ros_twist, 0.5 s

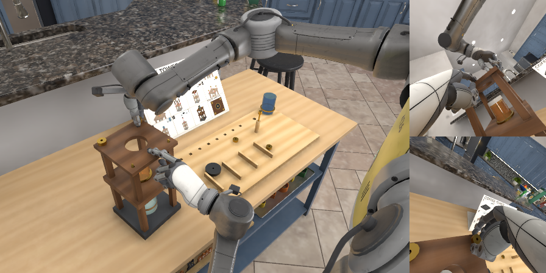R 716 11 322, 0 0 -100, 71 -70 0, 17, tips 16 34 133, 26 68 135, 5 67 133, -10 43 66. L 569 92 251, 87 6 -49, -49 -4 -87, 0, tips 27 -85 102, 31 -118 131, 5 -44 70, -11 -40 63. Base. Camera 186 463 836, 42 -64 -65, -82 -56 2

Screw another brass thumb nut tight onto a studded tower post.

right_twist: {linear: {x: 0.003, y: -0.005, z: 0.006}, angular: {x: 0.00, y: 0.01, z: 2.07}}
right_gripper: {position: 0.029}
right_thumb: {thumb_x: -0.003, thumb_y: -0.016, thumb_z: 0.001}
right_index: {index_x: 0.000, index_y: 0.014, index_z: 0.000}
right_middle: {middle_x: 0.002, middle_y: 0.014, middle_z: 0.003}
right_ring: {ring_x: 0.000, ring_y: 0.000, ring_z: 0.008}
left_twist: {linear: {x: 0.000, y: -0.002, z: 0.000}, angular: {x: 0.00, y: 0.00, z: 0.00}}
left_gripper: {position: 0.000}
left_thumb: {thumb_x: 0.000, thumb_y: 0.000, thumb_z: 0.000}
left_index: {index_x: 0.000, index_y: 0.000, index_z: 0.000}
left_middle: {middle_x: 0.000, middle_y: 0.000, middle_z: 0.000}
left_ring: {ring_x: 0.000, ring_y: 0.000, ring_z: 0.000}
cmd_vel: {linear: {x: 0.000, y: 0.000}, angular: {z: 0.000}}
